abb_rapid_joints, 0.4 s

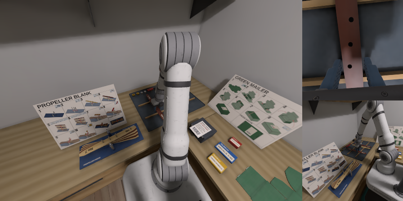R joints 21 22 128 7 24 -30, 463 -143 31, 12 1 -99, 4 -100 0, 40. Torso joints 427. Base. Camera -2 117 660, 64 -28 -71, -40 -92 0
MoveAbsJ [21.1,22.1,127.8,7.3,24.0,-30.2], vmax, fine, tool0;
g_MoveTo 39.8;
Set_torso [427.0];
Set_base [0.0,0.0,0.0];

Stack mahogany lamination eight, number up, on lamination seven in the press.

MoveAbsJ [21.1,22.1,127.8,7.3,24.0,-30.4], vmax, fine, tool0;
g_MoveTo 0.0;
Set_base [0.2,0.0,0.0];
